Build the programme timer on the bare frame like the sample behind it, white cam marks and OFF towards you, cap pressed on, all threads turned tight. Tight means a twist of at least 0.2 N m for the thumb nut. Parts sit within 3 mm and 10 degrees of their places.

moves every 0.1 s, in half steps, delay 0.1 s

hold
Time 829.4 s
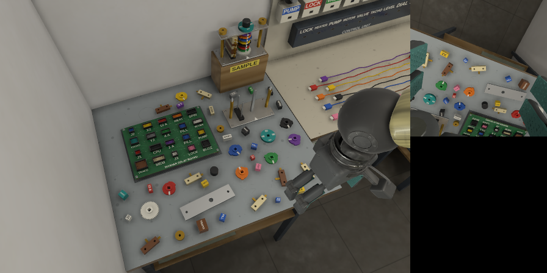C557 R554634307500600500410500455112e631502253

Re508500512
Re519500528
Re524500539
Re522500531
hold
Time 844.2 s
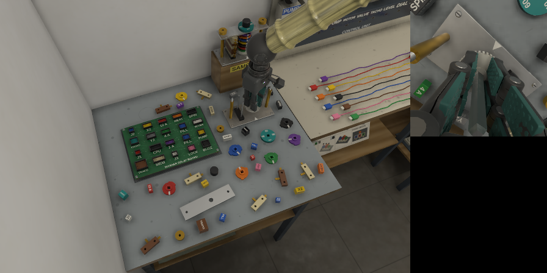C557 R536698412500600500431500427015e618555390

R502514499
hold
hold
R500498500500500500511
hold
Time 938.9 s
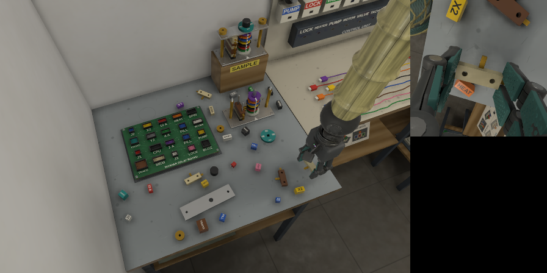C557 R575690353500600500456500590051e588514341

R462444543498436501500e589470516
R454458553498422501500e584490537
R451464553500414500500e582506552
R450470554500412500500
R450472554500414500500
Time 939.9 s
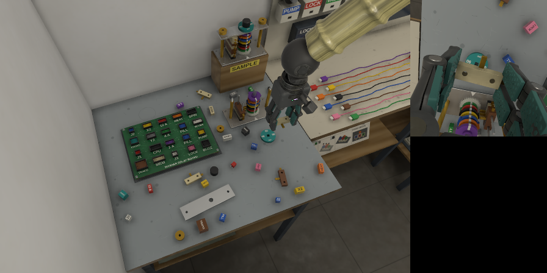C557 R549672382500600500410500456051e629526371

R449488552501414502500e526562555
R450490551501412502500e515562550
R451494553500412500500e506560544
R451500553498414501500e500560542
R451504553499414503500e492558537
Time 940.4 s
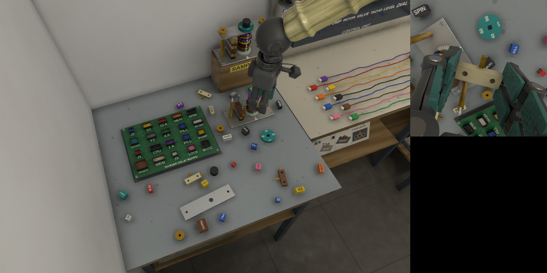C557 R536669397501600500472500404051e632543385

R451512553501414502500e482558534
R454522549501418502500e476560531
R466534536501440502500e478550525
R479536519501464502500
R492522506501484502500
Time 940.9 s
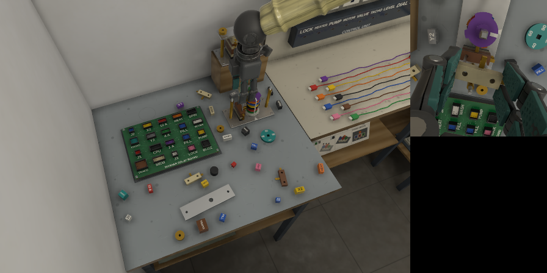C557 R525676408500600500534500406051e627557392

hold
hold
hold
R499508498
R499518498
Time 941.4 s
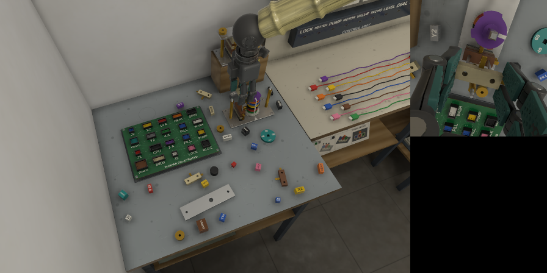C557 R525678408500600500536500407051e626558392

R499524498
R500522500
R502514499
hold
hold
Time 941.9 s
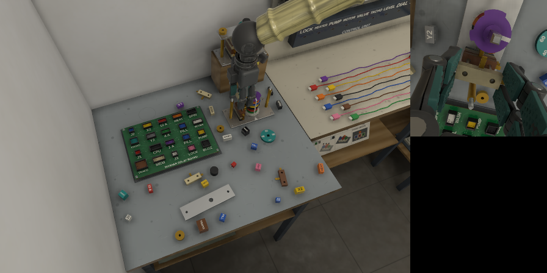C557 R525682408500600500536500407051e625559393

R499498498
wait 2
R500520500
R500540500e488522508
R499544498e490526510
R499534498e489516505
R499518498
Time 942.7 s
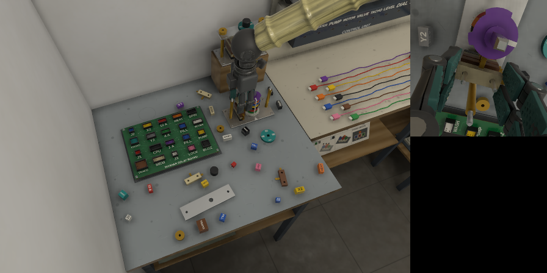C557 R525691408500600500536500407051e622564395

R499504498
hold
hold
R500500500500500500510
R500500500500500500509
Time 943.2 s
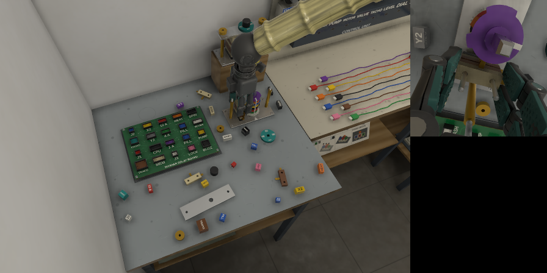C557 R525691408500600500536500407056e622564395

hold
hold
hold
hold
R499476498500500500516
R501450497
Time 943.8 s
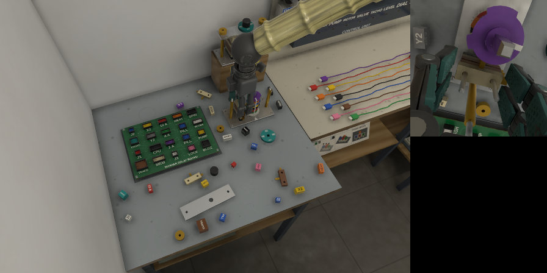C557 R525691408500600500536500407060e622563394

R501430494e525470490
R505428487499502498500e528468488
R516446460500506500500e529462485
R529474429500510500500e527460483
R540496407500514500500e522464482
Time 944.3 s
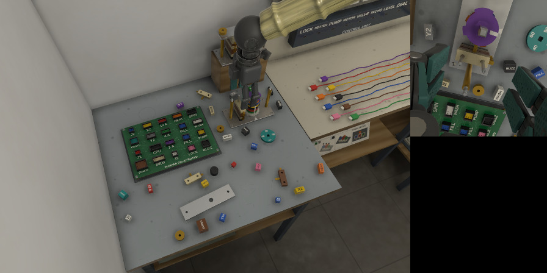C557 R528676402500600500533500406076e630553390

R545512393499516498500e514466481
R546522391499514498500e505468482
R546528391499514498500e495470482
R547532392499516498500e483474483
R545536393499516498500e473476482
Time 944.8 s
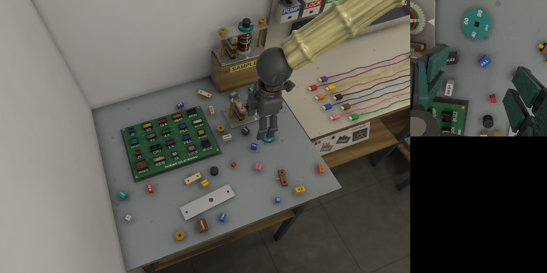C557 R540680373500600501519501402076e630544385

R543538397500514500500e463478482
R541538404500512500500e457484484
R531534425497510499500e459492490
R520528455497506499500e468500496
R510516479
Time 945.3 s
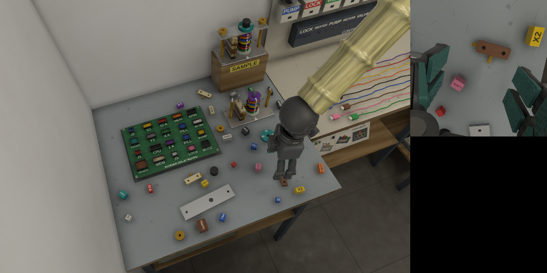C557 R551691348500600500507500400076e619540381

hold
hold
R500498500500502500500
hold
hold
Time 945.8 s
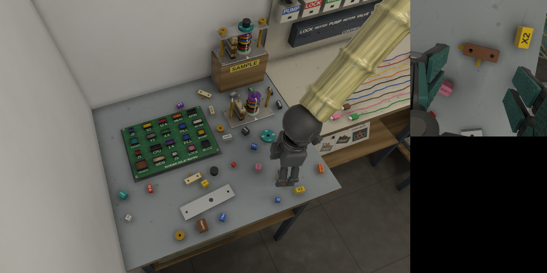C557 R552692347500600500506500400076e618540381

R500500500500500500460
R500500500500500500460
R499500498500500500460
R499500498500500500460
R500500500500498500466
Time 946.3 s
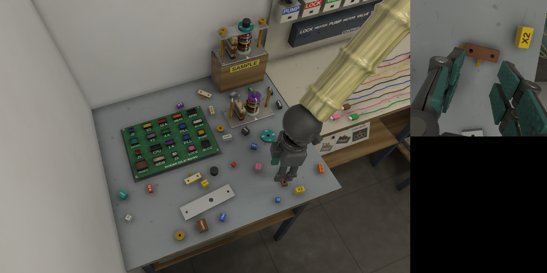C557 R552692347500600500506500400030e618540381

hold
hold
hold
R501496497
R507476500500498500500
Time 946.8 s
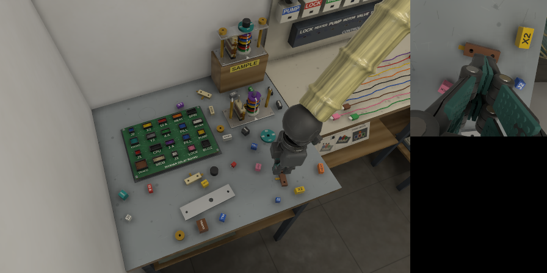C557 R552691347500600500507500400000e618540381

R516464501500496500500
R517488500500494500500e523496501
R512528499e491518511
R504560502e461532515
R500570500e448540516
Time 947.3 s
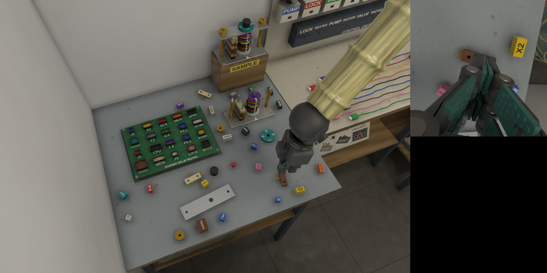C557 R555696348500600500510500401000e620541382

R502556499e457534515
R502534499e474522508
R500514500e489508502
R499504498e496504501
R493504497e493504500
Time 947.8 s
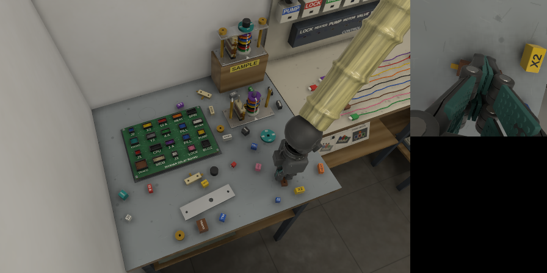C557 R555702347500600500510500400000e613546384

R488504496500498500500e490504500
R484504499
R484504499
hold
R496500501
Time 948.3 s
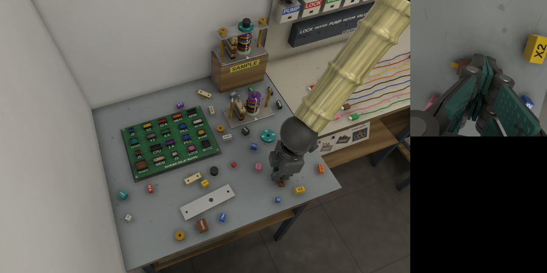C557 R552702347500600500511500401000e611547383

R498482501
R500460500
R502448499e538470491
R502452499500500500540e539474493
R502474499500500500540e521486495
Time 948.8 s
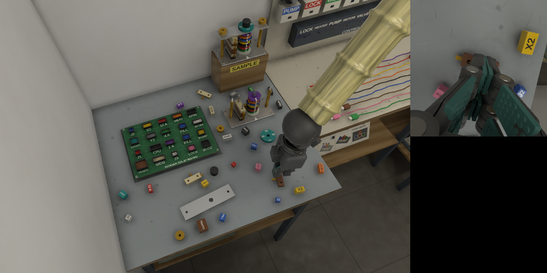C557 R552693347500600500511500401004e618541381

R500492500500500500540
R497498499500500500540
R499500498500500500531
hold
R500500500
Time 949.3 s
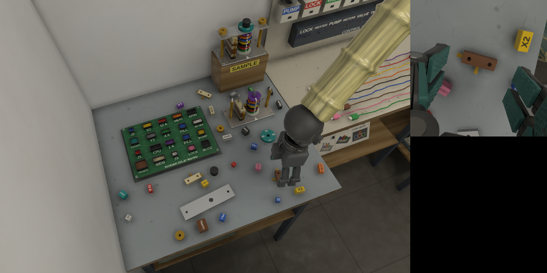C557 R552692347500600500511500401076e619540381

hold
hold
hold
R499526498500500500485
R501552497
R501558497e457536512
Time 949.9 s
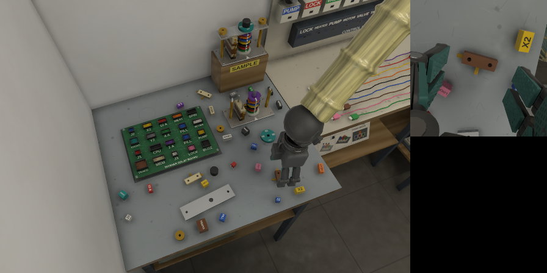C557 R552696347500600500511500401068e614543382

R500550500500498500500e467534513
R502528499e481520508
Re494506502
hold
hold
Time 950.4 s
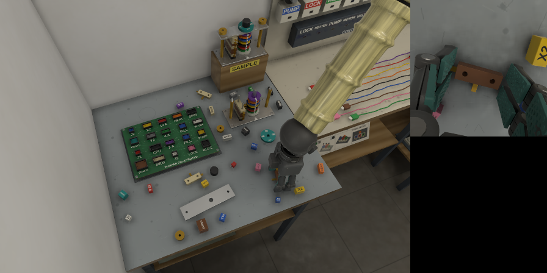C557 R553704347500600500511500401061e609548384

R500500500500500500484
hold
hold
hold
hold
hold
